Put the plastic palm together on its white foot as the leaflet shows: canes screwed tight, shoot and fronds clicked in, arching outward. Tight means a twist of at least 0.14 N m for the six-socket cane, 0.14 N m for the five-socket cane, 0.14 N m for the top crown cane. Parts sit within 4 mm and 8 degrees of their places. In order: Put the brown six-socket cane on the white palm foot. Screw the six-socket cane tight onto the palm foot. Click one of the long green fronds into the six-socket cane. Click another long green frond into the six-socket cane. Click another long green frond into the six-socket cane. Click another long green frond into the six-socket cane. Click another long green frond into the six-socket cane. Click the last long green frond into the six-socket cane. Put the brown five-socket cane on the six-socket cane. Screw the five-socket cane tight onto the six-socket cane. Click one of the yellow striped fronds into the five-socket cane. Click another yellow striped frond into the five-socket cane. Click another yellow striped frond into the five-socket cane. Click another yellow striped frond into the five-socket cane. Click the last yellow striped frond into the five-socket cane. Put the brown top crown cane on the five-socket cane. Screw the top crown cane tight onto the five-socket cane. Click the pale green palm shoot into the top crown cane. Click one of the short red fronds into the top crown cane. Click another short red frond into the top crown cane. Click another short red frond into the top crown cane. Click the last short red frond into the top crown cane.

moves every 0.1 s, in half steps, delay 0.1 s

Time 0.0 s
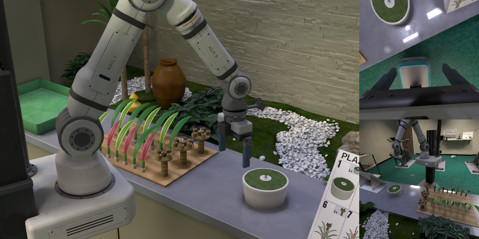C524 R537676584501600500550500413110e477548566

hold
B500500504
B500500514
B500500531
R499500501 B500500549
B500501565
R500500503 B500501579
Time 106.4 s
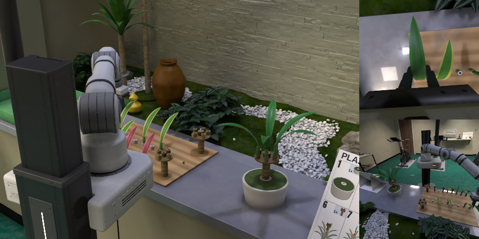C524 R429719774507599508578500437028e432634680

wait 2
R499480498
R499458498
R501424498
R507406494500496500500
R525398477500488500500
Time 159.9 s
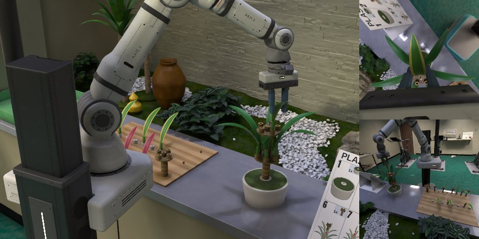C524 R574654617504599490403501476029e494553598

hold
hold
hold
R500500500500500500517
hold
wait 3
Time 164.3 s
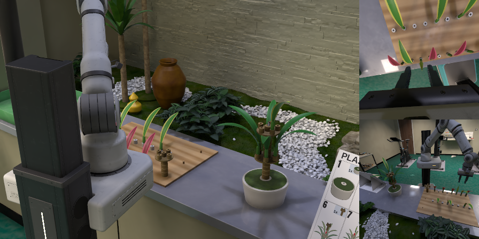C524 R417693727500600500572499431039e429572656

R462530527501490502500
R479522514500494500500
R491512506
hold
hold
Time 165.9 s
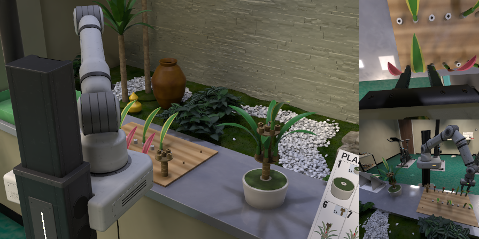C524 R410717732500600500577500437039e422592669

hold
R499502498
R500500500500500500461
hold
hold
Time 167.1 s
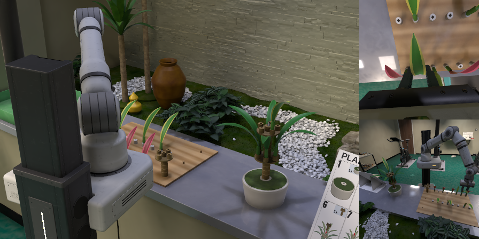C524 R410719732499600500577501437029e422593669

R500422500
R502398499
R511378493500504500500
R523370486499508498500
R543374476499510498500
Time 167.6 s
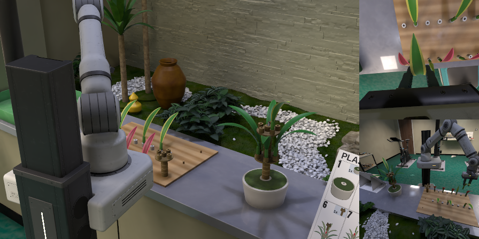C524 R411695731499600501576501435029e424579662

R564386467499512498500
R581400456500514500500
R592412449500516500500
R601424444499516498500
R607432443499516498500
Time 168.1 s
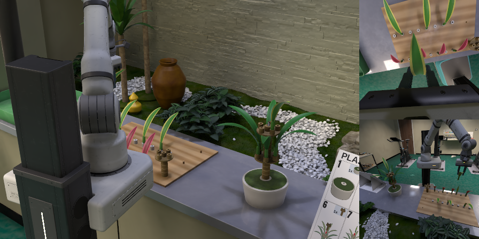C524 R431667721500600502568501426029e434559644

R610440440499518498500
R614446437499518498500
R616452436499518496500
R618456438499518496500
R617460436499520498500
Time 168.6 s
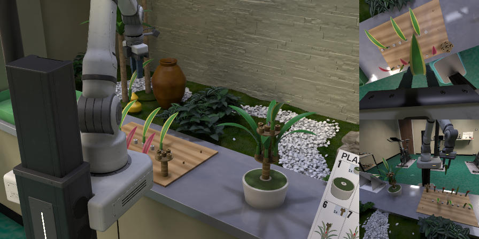C524 R460652704502600502555501417029e446547626

R619464435501520498500
R619468435501520496500
R621472435499520496500
R621474435499520498500
R623478434499520498500
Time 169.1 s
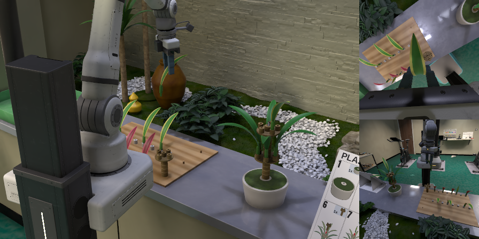C524 R491643687504600502539501408029e453542612

R623480434501520496500
R623482434499520496500
R623484434499518496500
R625488434499518496500
R625492434499518496500
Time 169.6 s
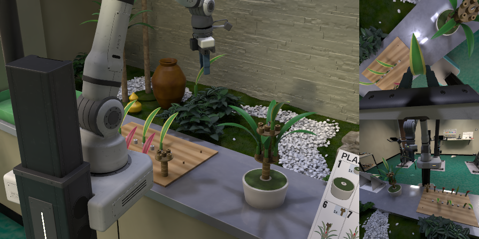C524 R523638670506600502523501403029e461541606

R625494432499518498500
R625498432499518498500
R627500433501518496500
R627506433499516496500
R625510432499514496500
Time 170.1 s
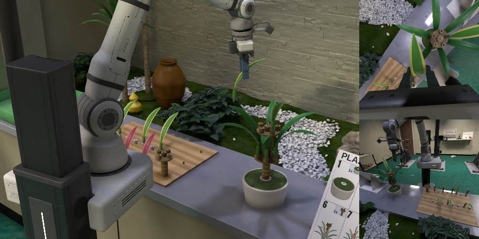C524 R555637652508600501507501400029e475545604

R621518435499514498500
R612522439499512498500
R594530448499510498500
R574536460499508496500
R545536476
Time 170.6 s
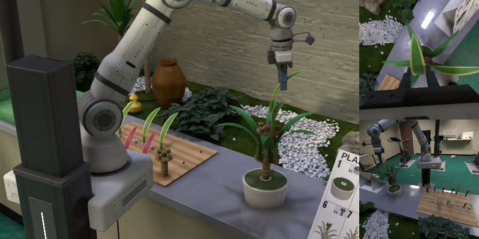C524 R582642636509600500496500400029e494555603

R524530489499502498500
R509518496500502500500
hold
hold
hold
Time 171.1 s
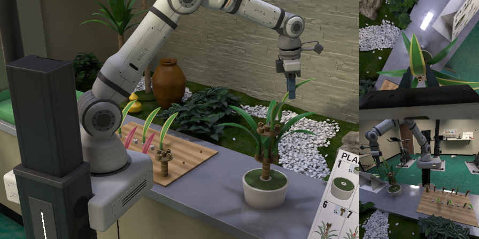C524 R587647634510600500494500400029e500559603

hold
R497502497
R494502493
R494502491
R496504491
R496506491
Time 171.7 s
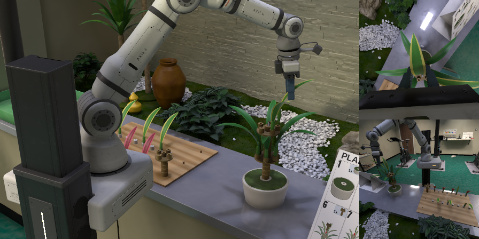C524 R586648633510600500494500400029e499558603

R496506493
R497504495
R498504499
R498506501
R500508500
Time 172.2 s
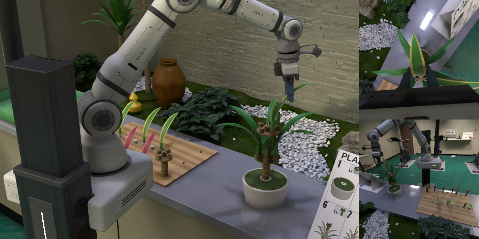C524 R585649631510600500494500400029e498557602

R500510500
R500512500
R500512500
R500512500
R500512500
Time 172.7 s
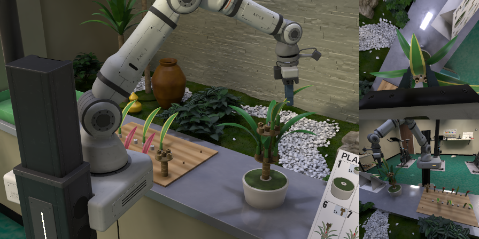C524 R585652631510600500494500400029e499558602

R500512500
R500510500
R498514501
R500518500500500500500
R500524500
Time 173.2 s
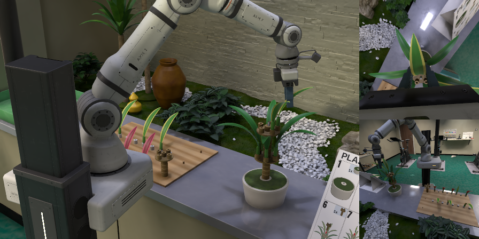C524 R585654631510599500494501400029e500558602

R498528501
R498532501
R501502502
hold
hold
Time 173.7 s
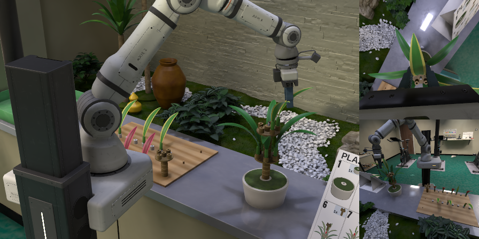C524 R586654631511599500494500400029e500558602

R500502500
R502502501500500500500
hold
R500500500
R498496501
R500492500
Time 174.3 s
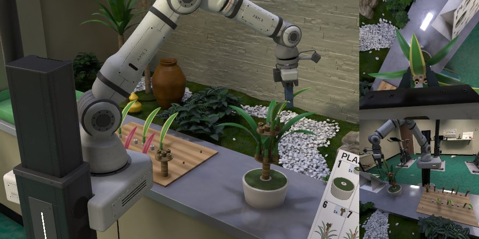C524 R585654631511599500494501400029e499558602

hold
hold
R500496500
R500500500
hold
hold
R500500500500500500517
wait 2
